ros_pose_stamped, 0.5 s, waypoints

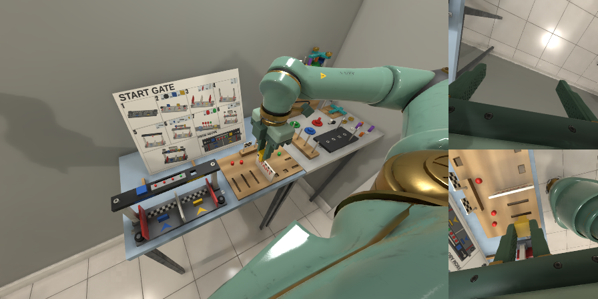R 345 -326 169, 0 0 -100, -98 17 0, 21. L 474 338 249, 0 0 -100, 0 100 0, 110. Base. Camera 154 -46 532, 54 -39 -74, -58 -81 0
right_pose: {position: {x: 0.3446, y: -0.3258, z: 0.1694}, orientation: {x: -0.643, y: 0.766, z: -0.001, w: 0.001}}
right_gripper: {position: 0.0208}
left_pose: {position: {x: 0.4742, y: 0.3376, z: 0.2493}, orientation: {x: 0.000, y: -1.000, z: -0.001, w: 0.000}}
left_gripper: {position: 0.1100}
base: {forward: 0.0000, left: 0.0000, turn_left: 0.000}

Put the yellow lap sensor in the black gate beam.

right_pose: {position: {x: 0.4094, y: -0.1488, z: 0.2096}, orientation: {x: -0.644, y: 0.765, z: 0.000, w: 0.001}}
right_gripper: {position: 0.0000}
left_pose: {position: {x: 0.4745, y: 0.3379, z: 0.2492}, orientation: {x: 0.000, y: -1.000, z: 0.000, w: 0.000}}
